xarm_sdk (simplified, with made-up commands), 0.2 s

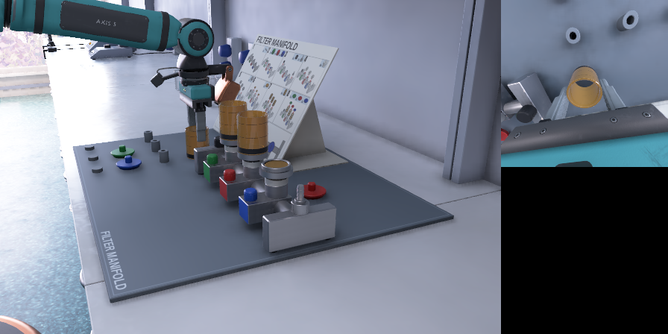R 698 57 69, 0 0 -100, -2 100 0, 56. Base. Camera 410 -1029 391, 34 87 -35, 93 -37 -2
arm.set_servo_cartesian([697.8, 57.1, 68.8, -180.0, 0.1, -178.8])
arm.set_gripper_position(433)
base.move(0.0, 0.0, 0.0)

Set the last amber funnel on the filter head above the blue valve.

arm.set_servo_cartesian([697.6, 57.3, 82.6, -180.0, 0.1, -178.8])
arm.set_gripper_position(370)
